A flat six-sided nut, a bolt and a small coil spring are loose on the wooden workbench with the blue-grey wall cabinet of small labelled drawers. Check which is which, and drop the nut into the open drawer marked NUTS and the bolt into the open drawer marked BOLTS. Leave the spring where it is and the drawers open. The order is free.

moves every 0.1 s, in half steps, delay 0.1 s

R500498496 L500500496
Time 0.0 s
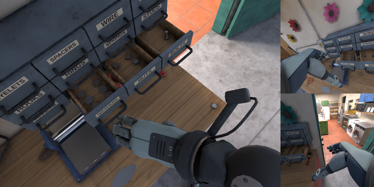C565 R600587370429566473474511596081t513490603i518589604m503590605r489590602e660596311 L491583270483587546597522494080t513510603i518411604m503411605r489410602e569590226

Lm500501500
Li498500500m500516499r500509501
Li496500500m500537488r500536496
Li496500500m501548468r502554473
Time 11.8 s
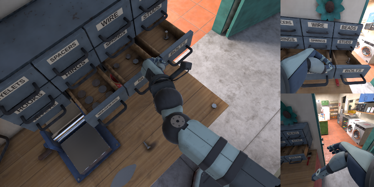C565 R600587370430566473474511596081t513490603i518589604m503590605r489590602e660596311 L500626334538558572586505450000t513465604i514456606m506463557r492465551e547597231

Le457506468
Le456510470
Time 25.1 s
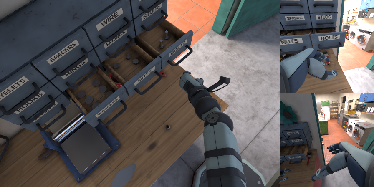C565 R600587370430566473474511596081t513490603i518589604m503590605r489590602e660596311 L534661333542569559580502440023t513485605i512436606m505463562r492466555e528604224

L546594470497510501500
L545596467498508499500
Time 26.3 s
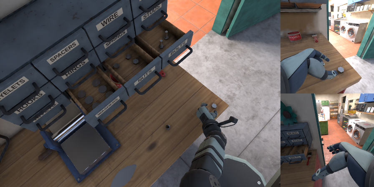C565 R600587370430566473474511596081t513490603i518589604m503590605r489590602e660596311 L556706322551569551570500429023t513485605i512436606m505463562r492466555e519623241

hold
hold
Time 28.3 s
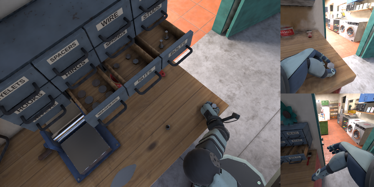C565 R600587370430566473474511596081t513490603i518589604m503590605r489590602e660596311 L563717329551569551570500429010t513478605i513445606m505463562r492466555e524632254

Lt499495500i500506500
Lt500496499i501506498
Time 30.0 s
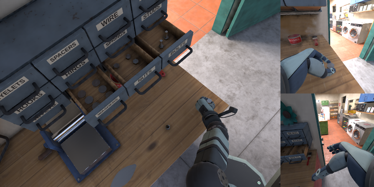C565 R600587370430566473474511596081t513490603i518589604m503590605r489590602e660596311 L551697330547570553574502432009t513477605i513448606m505463557r492465551e523617239

L444406499501496503500
L448406499500494504500
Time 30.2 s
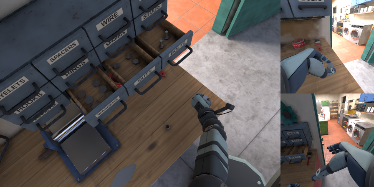C565 R600587370430566473474511596081t513490603i518589604m503590605r489590602e660596311 L545688330546570554574503433009t513477605i513448606m505463557r492465551e523612232

L450404500499488506500
L449406502500484504500
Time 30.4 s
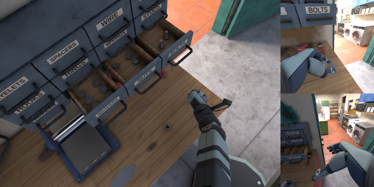C565 R600587370430566473474511596081t513490603i518589604m503590605r489590602e660596311 L539678330543571555576505435009t513477605i513448606m505463557r492465551e525608227

L446406503501478503500
L444410504501472503500
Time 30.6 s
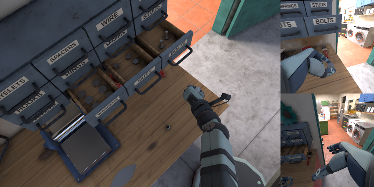C565 R600587370429566473474511596081t513490603i518589604m503590605r489590602e660596311 L534668330538572558580506440009t513477605i513448606m505463557r492465551e528605224

L441412505502468501500
L438414507504466500500
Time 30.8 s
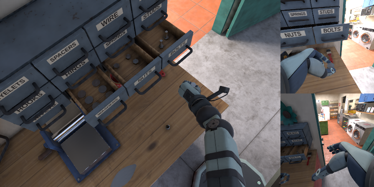C565 R600587370430566473474511596081t513490603i518589604m503590605r489590602e660596311 L527659331531572562586507449009t513477605i513448606m505463557r492465551e531601222

L435418508504464500500
L432422509504464502500
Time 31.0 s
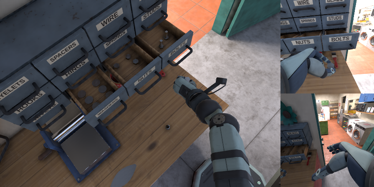C565 R600587370429566473474511596081t513490603i518589604m503590605r489590602e660596311 L520650332524570567591507460009t513477605i513448606m505463557r492465551e535599223

L430424510504464502500
L427426511504464502500
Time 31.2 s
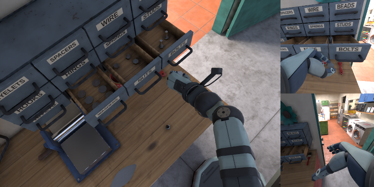C565 R600587370430566473474511596081t513490603i518589604m503590605r489590602e660596311 L513642333515570570596507473009t513477605i513448606m505463557r492465551e538598225

L422432514503464503500
L417438516498466504500
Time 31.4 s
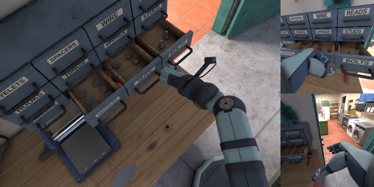C565 R600587370429566473474511596081t513490603i518589604m503590605r489590602e660596311 L505634335505569572599508485009t513477605i513448606m505463557r492465551e542598230

L409456519492472503500
L403478521485480504500
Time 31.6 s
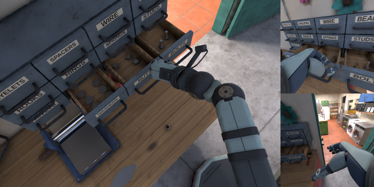C565 R600587370429566473474511596081t513490603i518589604m503590605r489590602e660596311 L496628337496570571600509497009t513477605i513448606m505463557r492465551e544601238

L412514520480494506500
L426542520476504505500
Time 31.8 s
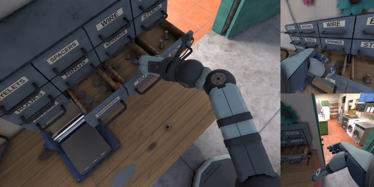C565 R600587370429566473474511596081t513490603i518589604m503590605r489590602e660596311 L485627339491575566599510502009t513477605i513448606m505463557r492465551e544607247

L442556514476508505500t501493498i501506498
L459558513481510505500t501495499i501504499
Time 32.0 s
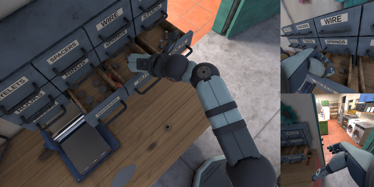C565 R600587371429566473474511596081t513490603i518589604m503590605r489590602e660596311 L478633341492580559599511498009t513477605i513448606m505463557r492465551e542613254

L473554508488506503500
L480548506492502503500t500495499
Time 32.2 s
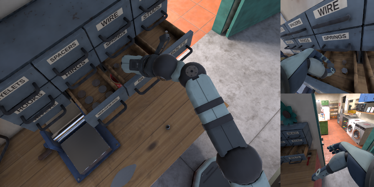C565 R600587370430566473474511596081t513490603i518589604m503590605r489590602e660596311 L474639343493584554599512494009t513477604i513447606m505463557r492465551e540618257

L485538504495498502500
L492526503
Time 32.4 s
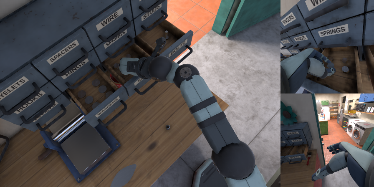C565 R600587370429566473474511596081t513490603i518589604m503590605r489590602e660596311 L472644344492585551599513494009t513477604i513447606m505463557r492465551e540621259

L496514498
hold
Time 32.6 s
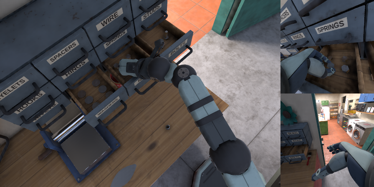C565 R600587371429566473474511596081t513490603i518589604m503590605r489590602e660596311 L472647344492586551599513494009t513477604i513447606m505463557r492465551e539622260

hold
L501498494
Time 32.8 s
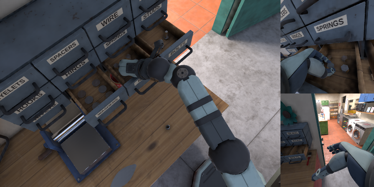C565 R600587370429566473474511596081t513490603i518589604m503590605r489590602e660596311 L471647344492586551599513494009t513477604i513447606m505463557r492465551e539622260

hold
hold
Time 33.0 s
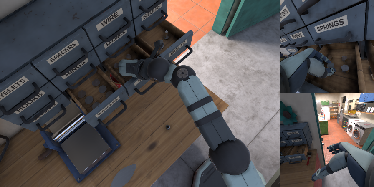C565 R600587370429566473474511596081t513490603i518589604m503590605r489590602e660596311 L471647344492586551599513494009t513477604i513447606m505463557r492465551e539622260

hold
L501500494
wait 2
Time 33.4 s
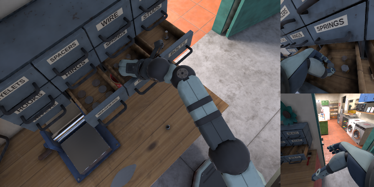C565 R600587370430566473474511596081t513490603i518589604m503590605r489590602e660596311 L471647344492586551599513494009t513477604i513447606m505463557r492465551e539622259

hold
L501502494t501496499i500504499
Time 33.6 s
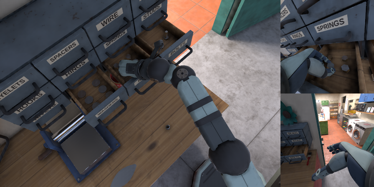C565 R600587370430566473474511596081t513490603i518589604m503590605r489590602e660596311 L471647344492586551599513494009t513477604i513447606m505463557r492465551e539622259

L500504496t500499500i500501500
Lt500501500i500499500
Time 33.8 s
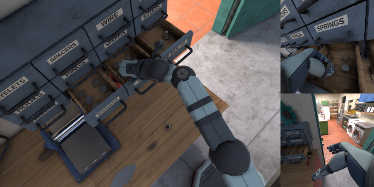C565 R600587370430566473474511596081t513490603i518589604m503590605r489590602e660596311 L471648344492586551599513494009t513477604i513447606m505463557r492465551e539622259

hold
Lt500501500i500499500
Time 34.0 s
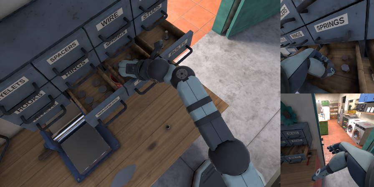C565 R600587370430566473474511596081t513490603i518589604m503590605r489590602e660596311 L471648344492586551599513494011t513478605i513446606m505463557r492465551e539622259

L503496493t500501500i500499500
L507482490t500503500i500497500
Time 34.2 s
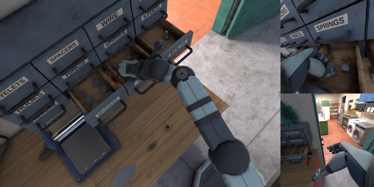C565 R600587370430566473474511596081t513490603i518589604m503590605r489590602e660596311 L471648344492586551599513494011t513479605i513446606m505463557r492465551e539622259

L509466484503498499500t500506500i500492500m500500502r500500501
L515450480505494498500t500509500i500490500m500501503r500501503
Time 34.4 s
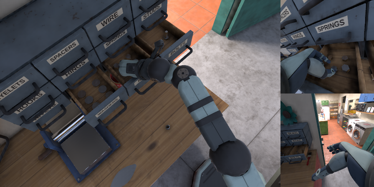C565 R600587370430566473474511596081t513490603i518589604m503590605r489590602e660596311 L472644343492585551599513495015t513481605i513443606m505463557r492465551e540620258

L520440478510490498500t500509500i500490500m500501503r500501504
L530430476516486498500t500505500m500500503
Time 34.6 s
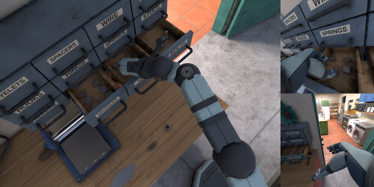C565 R600587370430566473474511596081t513490603i518589604m503590605r489590602e660596311 L474638341491584554599512499023t513486605i513436606m505464560r492466553e542617257

L534426473521482498500r500500502
L536430472523482497500i499499500m500499502
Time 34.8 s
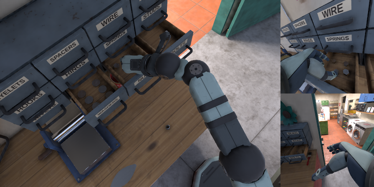C565 R600587370430566473474511596081t513490603i518589604m503590605r489590602e660596311 L478631339488580559599511506027t513488605i513433606m505464561r492466555e544612254

L538438473522484494500
L539448476519490491500
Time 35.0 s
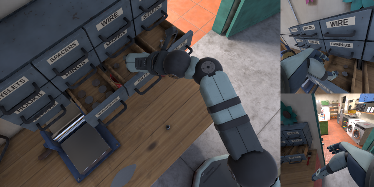C565 R600587370429566473474511596081t513490603i518589604m503590605r489590602e660596311 L482624337485575565599509513028t513488605i513433606m505463562r492466555e547608250

L538456479514498489500
L533462484511504490500
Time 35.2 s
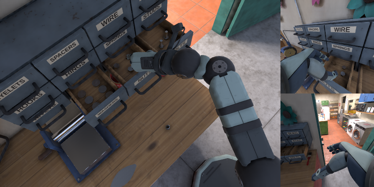C565 R600587370429566473474511596081t513490603i518589604m503590605r489590602e660596311 L486619336487572569599504514028t513488605i512433606m505463562r492466555e548605247

L530472487508506492500
L519484491504504495500
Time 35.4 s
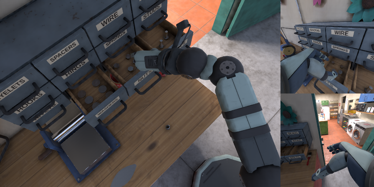C565 R600587370430566473474511596081t513490603i518589604m503590605r489590602e660596311 L489616335490570571599501512028t513488605i512433606m505463562r492466555e548603244

hold
hold
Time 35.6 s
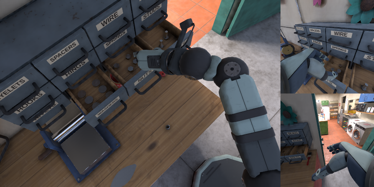C565 R600587370429566473474511596081t513490603i518589604m503590605r489590602e660596311 L490615334491569572599500512028t513488605i512433606m505463562r492466555e549602244

hold
hold
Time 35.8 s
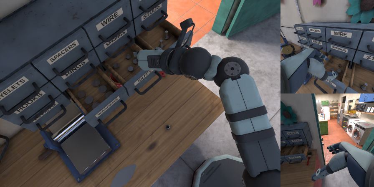C565 R600587370430566473474511596081t513490603i518589604m503590605r489590602e660596311 L490615335491569571599500512028t513488605i512433606m505463562r492466555e549602244

hold
hold
hold
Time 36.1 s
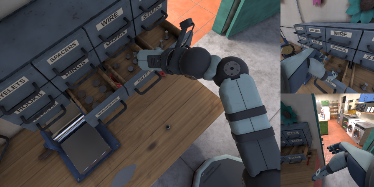C565 R600587370430566473474511596081t513490603i518589604m503590605r489590602e660596311 L490615335492569571599500512028t513488605i512433606m505463562r492466555e549602244

hold
hold
hold
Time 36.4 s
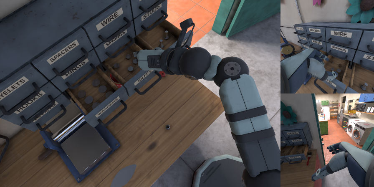C565 R600587370429566473474511596081t513490603i518589604m503590605r489590602e660596311 L490615335492569571599500512028t513488605i512433606m505463562r492466555e549602244

hold
hold
